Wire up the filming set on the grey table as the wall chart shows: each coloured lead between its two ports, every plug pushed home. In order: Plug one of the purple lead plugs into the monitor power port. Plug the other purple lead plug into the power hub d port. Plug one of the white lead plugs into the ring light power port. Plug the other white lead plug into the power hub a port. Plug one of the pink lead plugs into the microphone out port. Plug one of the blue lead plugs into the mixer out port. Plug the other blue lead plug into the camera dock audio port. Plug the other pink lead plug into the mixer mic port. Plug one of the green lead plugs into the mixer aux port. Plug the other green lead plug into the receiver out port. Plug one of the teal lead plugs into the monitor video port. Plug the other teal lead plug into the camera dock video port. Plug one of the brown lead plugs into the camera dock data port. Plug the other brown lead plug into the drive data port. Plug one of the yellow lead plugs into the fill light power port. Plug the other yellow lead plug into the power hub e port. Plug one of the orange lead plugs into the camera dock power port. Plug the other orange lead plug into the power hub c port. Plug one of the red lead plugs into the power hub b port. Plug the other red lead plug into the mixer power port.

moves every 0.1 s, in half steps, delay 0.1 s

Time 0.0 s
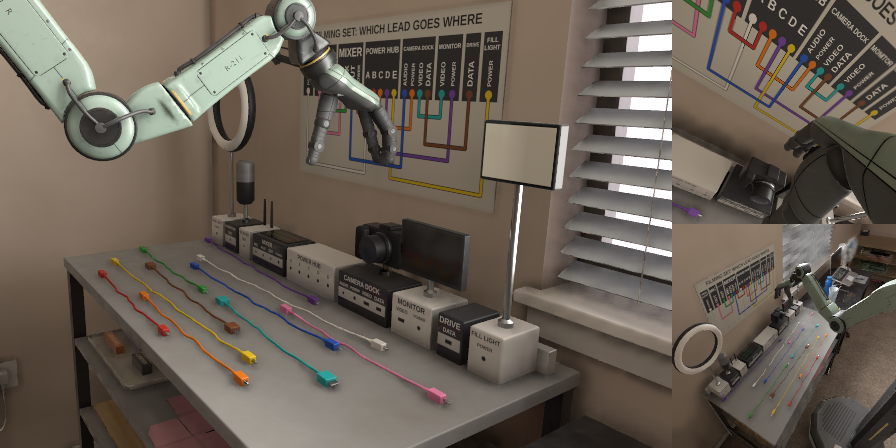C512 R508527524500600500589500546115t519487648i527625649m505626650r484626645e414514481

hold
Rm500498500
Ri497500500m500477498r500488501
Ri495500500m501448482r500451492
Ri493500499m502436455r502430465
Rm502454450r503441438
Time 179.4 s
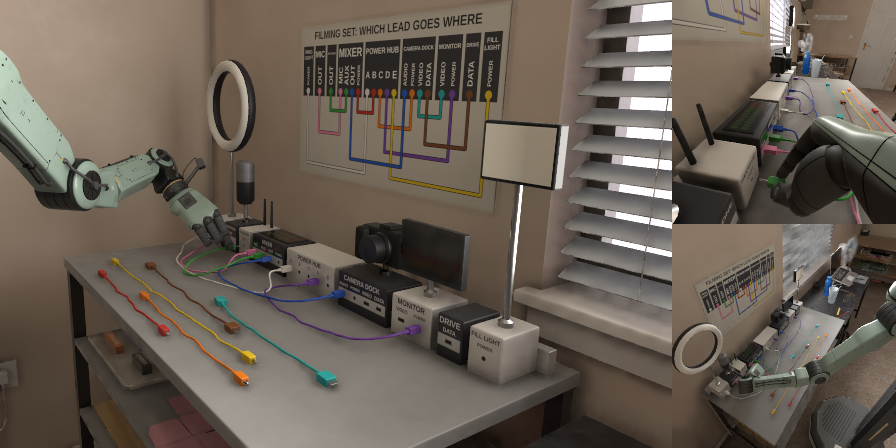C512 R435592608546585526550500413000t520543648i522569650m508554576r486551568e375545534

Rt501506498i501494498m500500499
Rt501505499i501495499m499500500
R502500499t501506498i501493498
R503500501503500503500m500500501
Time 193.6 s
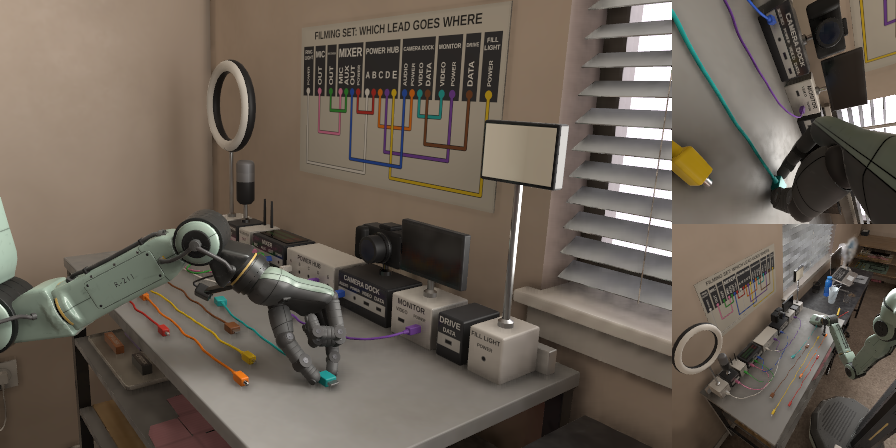C512 R501599456537582457581493558005t517538648i521571650m508553580r487549572e378584462

R501472502500498500500t504513497i502489497m500501497r500501497
R504460509500490500500t502509498i501493498
R508458514500482500500t502507499i501494499r500501499
R510460515500474500500t502508498i501493498
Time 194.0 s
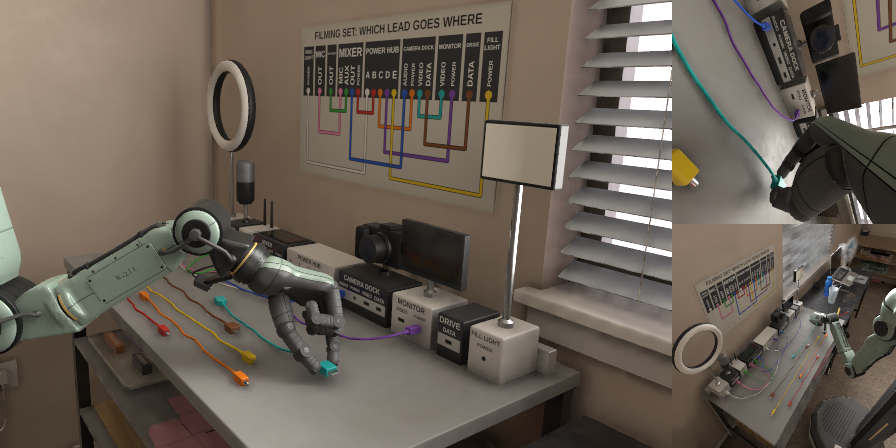C512 R502592458540582459578493562006t519538649i521572650m508554576r487550568e382583461

R509466518500468500500m500500501
R510472520502466499500t501509497i501491497
R510480520503464501500t501511497i501489497m500501500
R513486521501464502500t501512497i501488496
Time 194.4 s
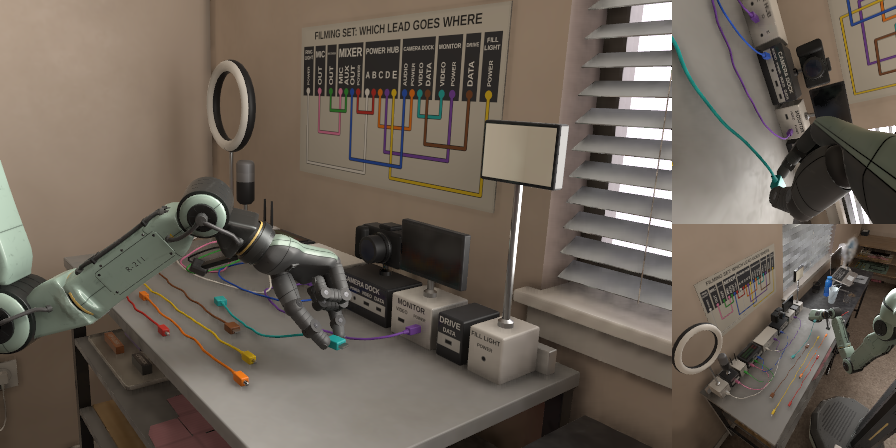C512 R504586462548582469563493577006t519538649i521572650m508554577r487551568e387582460

R513490521500464500500t502513497i502487496m500500499r500501500
R513494523500464500500t502515496i503485495
R513496523501464502500
R513500523503464501500i502486495
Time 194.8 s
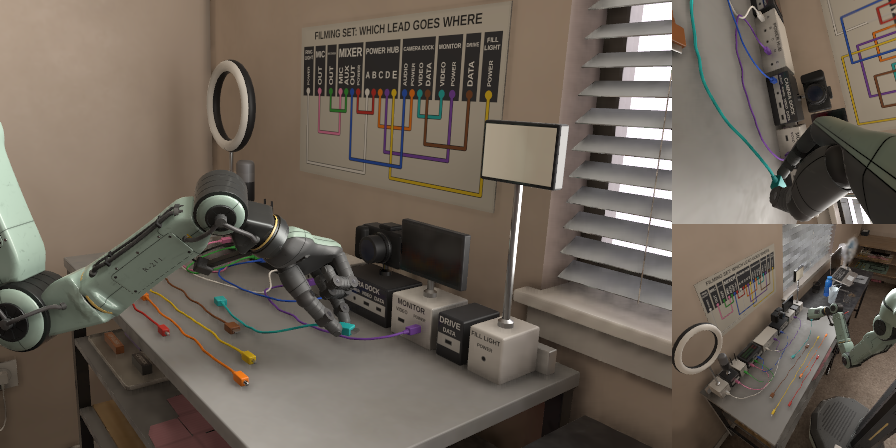C512 R507583467555582483539493592006t519538649i521572650m508554576r487552568e394580457

R513502523502464499500
R513502523500464500500
R513502523501466502500
R515502522501466502500
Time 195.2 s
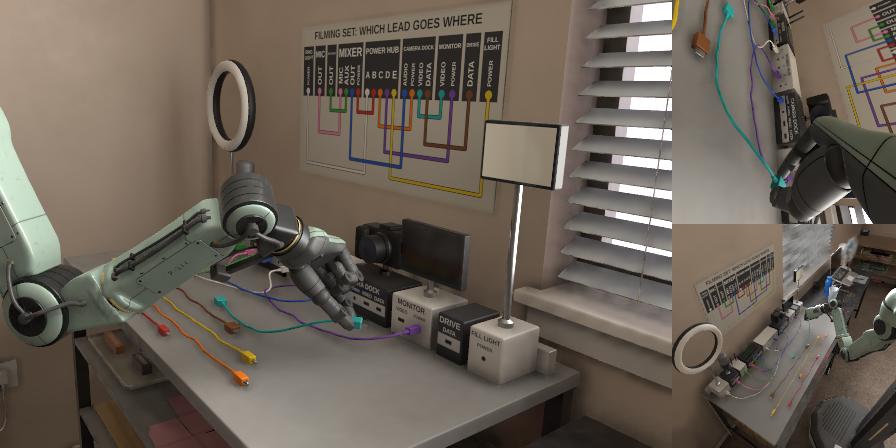C512 R510584473557582499512493599006t519538649i521571650m508554576r487552568e403576455

R515502522500464500500
R515504522500464500500
R516504524500464500500
R516504524501464502500
